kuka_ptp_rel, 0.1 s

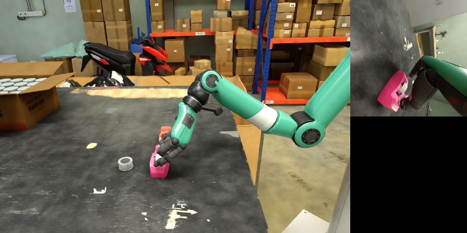R joints 41 23 101 26 -84 -96, 641 -391 72, 38 -59 -72, 72 67 -16, 51, tips 21 10 153, 21 107 154, 9 55 93. Camera 1040 174 508, -58 -70 -42, -76 65 -4

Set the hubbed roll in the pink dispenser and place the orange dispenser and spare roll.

PTP_REL {A1 0.01, A2 0.38, A3 1.12, A4 -0.05, A5 -1.35, A6 0.66}
GRIP(51.2)
